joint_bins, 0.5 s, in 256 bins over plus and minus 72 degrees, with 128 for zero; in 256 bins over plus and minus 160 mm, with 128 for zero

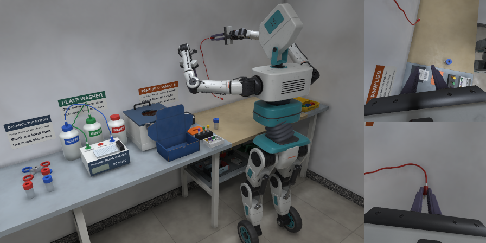R joints 129 3 -111 57 -102 28 -29, 723 98 622, 88 46 -15, 18 -3 98, 14. L joints 84 52 -42 74 89 -114 141, 529 359 358, 18 -32 -93, -88 -48 0, 40. Torso joints 393. Base. Camera -1161 1104 857, 85 -32 -41, -37 -93 -4

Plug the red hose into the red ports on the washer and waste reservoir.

128 128 128 127 129 128 127 1 128 128 128 128 128 128 128 80 128 128 128 128
